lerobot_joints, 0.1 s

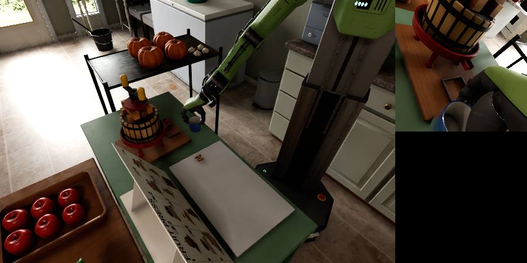R joints -15 35 95 -74 81, 338 -455 105, -6 4 -100, 31 -95 -6, 50, tips 15 11 124, 24 77 125, 6 76 125, -10 42 56. Torso joints 877. Base. Camera 973 2 771, -60 -42 -68, -56 83 -2
{"j1.pos": -14.7, "j2.pos": 35.1, "j3.pos": 94.6, "j4.pos": -74.4, "j5.pos": 81.5, "grip.pos": 52, "thumb_x.pos": 14.8, "thumb_y.pos": 11.3, "thumb_z.pos": 124.5, "index_x.pos": 23.7, "index_y.pos": 77.0, "index_z.pos": 125.4, "middle_x.pos": 5.7, "middle_y.pos": 76.4, "middle_z.pos": 125.3, "ring_x.pos": -9.9, "ring_y.pos": 42.4, "ring_z.pos": 56.3, "t1.pos": 876.9, "forward.pos": 0.0, "left.pos": 0.0, "turn_left.pos": 0.0}

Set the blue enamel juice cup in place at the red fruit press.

{"j1.pos": -12.6, "j2.pos": 36.5, "j3.pos": 90.5, "j4.pos": -77.5, "j5.pos": 88.5, "grip.pos": 37, "thumb_x.pos": 15.9, "thumb_y.pos": 31.5, "thumb_z.pos": 122.4, "index_x.pos": 22.7, "index_y.pos": 66.7, "index_z.pos": 124.3, "middle_x.pos": 5.5, "middle_y.pos": 67.4, "middle_z.pos": 123.1, "ring_x.pos": -9.9, "ring_y.pos": 42.0, "ring_z.pos": 57.1, "t1.pos": 876.9, "forward.pos": 0.0, "left.pos": 0.0, "turn_left.pos": 0.0}
